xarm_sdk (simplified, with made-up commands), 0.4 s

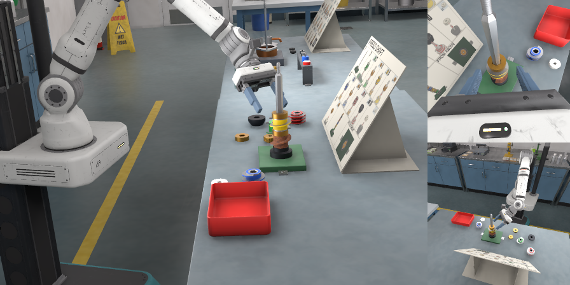R 672 23 929, 54 -54 -65, -70 -71 0, 70. Camera 1006 -1502 1383, -29 90 -33, 96 29 -7
arm.set_servo_cartesian([671.8, 23.2, 928.6, 179.7, -49.6, -44.3])
arm.set_gripper_position(539)

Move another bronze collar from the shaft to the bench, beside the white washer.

arm.set_servo_cartesian([698.0, 2.4, 920.7, 180.0, -49.8, -44.3])
